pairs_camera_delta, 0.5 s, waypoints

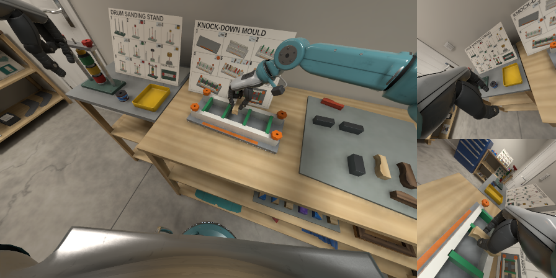R 107 -127 524, 0 56 83, -90 -35 24, 5, tips 15 33 124, 15 60 126, 7 45 64. L -335 -175 322, 0 56 83, 17 82 -55, 26, tips 15 -18 124, 15 -76 125, 6 -43 74. Base. Camera 1291, 0 -57 -82

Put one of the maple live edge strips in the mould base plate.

R: position x=+2 y=+0 z=-1 rotation rx=+0.1 ry=-0.5 rz=+0.4 grip=-5 thumb thumb_x=+1 thumb_y=+15 thumb_z=-5 index index_x=+3 index_y=-15 index_z=-5 middle middle_x=+0 middle_y=+0 middle_z=+0 | L: position x=+2 y=+0 z=-1 rotation rx=+0.0 ry=-0.2 rz=+0.1 grip=+1 thumb thumb_x=+1 thumb_y=+1 thumb_z=+0 index index_x=-1 index_y=+0 index_z=+0 middle middle_x=+0 middle_y=+0 middle_z=-1 | base forward=+0 left=-1 turn_left=-0.2
